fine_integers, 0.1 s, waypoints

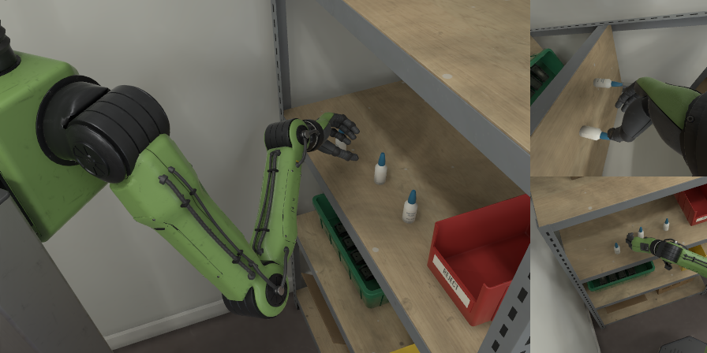R 522 -335 1132, 41 -67 -61, 86 50 3, 45, tips 15 17 124, 21 77 125, 4 77 125, -13 77 122. Camera -252 -585 1792, 63 39 -67, 46 -88 -9
52180,-33464,113156,11497,19724,-5298,4484,1480,1691,12433,2138,7662,12517,401,7688,12550,-1254,7696,12197

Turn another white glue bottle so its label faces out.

50392,-37054,112827,11417,19420,-5831,4464,1496,1731,12432,2134,7597,12512,406,7633,12541,-1251,7672,12195
